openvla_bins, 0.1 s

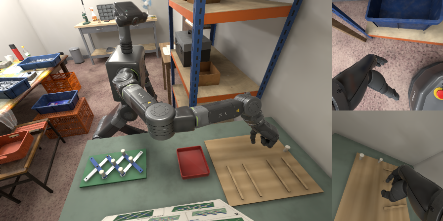R 394 135 633, 5 76 64, 95 15 -26, 14, tips 15 26 125, 15 68 126, 6 44 74, -10 40 66, -21 39 60. L -97 56 1686, -20 96 18, -58 3 -81, 96, tips 15 12 123, 21 -106 124, 4 -106 125, -13 -107 122, -28 -104 102. Base. Camera 1472, -6 -76 -65

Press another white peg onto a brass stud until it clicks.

128 128 128 128 128 128 39 128 128 128 128 128 128 128 128 128 128 128 128 128 128 128 128 128 128 128 128 128 255 128 128 128 128 128 128 128 128 128 128 128 128 128 128 128 139 125 135
